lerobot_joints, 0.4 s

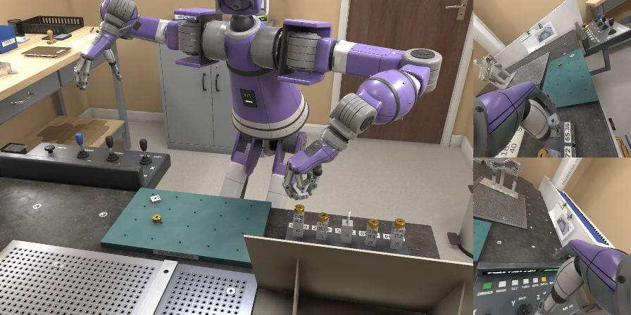R joints 121 97 -66 143 80 -91 61, 351 -332 272, 0 0 -100, 95 -30 0, 96, tips 15 -12 123, 21 106 124, 4 106 125, -13 107 122. L joints 126 95 -107 116 105 -52 -31, 403 339 122, -1 0 -100, -69 72 0, 19, tips 15 -30 124, 24 -64 125, 6 -64 125, -10 -43 55. Torso joints 441. Camera 1225 640 695, -76 -44 -48, -50 87 -1
{"right_j1.pos": 120.5, "right_j2.pos": 96.5, "right_j3.pos": -65.7, "right_j4.pos": 142.8, "right_j5.pos": 80.4, "right_j6.pos": -91.4, "right_j7.pos": 61.3, "right_grip.pos": 100, "right_thumb_x.pos": 15.0, "right_thumb_y.pos": -12.0, "right_thumb_z.pos": 123.1, "right_index_x.pos": 21.1, "right_index_y.pos": 105.7, "right_index_z.pos": 124.2, "right_middle_x.pos": 4.0, "right_middle_y.pos": 106.3, "right_middle_z.pos": 125.3, "right_ring_x.pos": -12.5, "right_ring_y.pos": 106.7, "right_ring_z.pos": 121.6, "left_j1.pos": 125.5, "left_j2.pos": 94.7, "left_j3.pos": -107.1, "left_j4.pos": 116.4, "left_j5.pos": 104.7, "left_j6.pos": -51.7, "left_j7.pos": -31.2, "left_grip.pos": 20, "left_thumb_x.pos": 14.8, "left_thumb_y.pos": -29.5, "left_thumb_z.pos": 124.0, "left_index_x.pos": 23.5, "left_index_y.pos": -64.0, "left_index_z.pos": 125.2, "left_middle_x.pos": 5.7, "left_middle_y.pos": -63.9, "left_middle_z.pos": 125.3, "left_ring_x.pos": -10.1, "left_ring_y.pos": -42.7, "left_ring_z.pos": 55.3, "t1.pos": 440.7}

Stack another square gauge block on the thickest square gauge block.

{"right_j1.pos": 120.6, "right_j2.pos": 96.5, "right_j3.pos": -65.6, "right_j4.pos": 142.7, "right_j5.pos": 80.5, "right_j6.pos": -91.5, "right_j7.pos": 61.3, "right_grip.pos": 100, "right_thumb_x.pos": 14.9, "right_thumb_y.pos": -12.0, "right_thumb_z.pos": 123.1, "right_index_x.pos": 21.1, "right_index_y.pos": 105.6, "right_index_z.pos": 124.3, "right_middle_x.pos": 3.9, "right_middle_y.pos": 106.3, "right_middle_z.pos": 125.3, "right_ring_x.pos": -12.6, "right_ring_y.pos": 106.7, "right_ring_z.pos": 121.6, "left_j1.pos": 131.8, "left_j2.pos": 99.6, "left_j3.pos": -109.8, "left_j4.pos": 118.7, "left_j5.pos": 94.0, "left_j6.pos": -52.4, "left_j7.pos": -12.6, "left_grip.pos": 5, "left_thumb_x.pos": 16.2, "left_thumb_y.pos": -42.6, "left_thumb_z.pos": 120.6, "left_index_x.pos": 22.6, "left_index_y.pos": -57.2, "left_index_z.pos": 123.2, "left_middle_x.pos": 5.5, "left_middle_y.pos": -57.1, "left_middle_z.pos": 122.9, "left_ring_x.pos": -10.1, "left_ring_y.pos": -41.9, "left_ring_z.pos": 55.7, "t1.pos": 440.2}
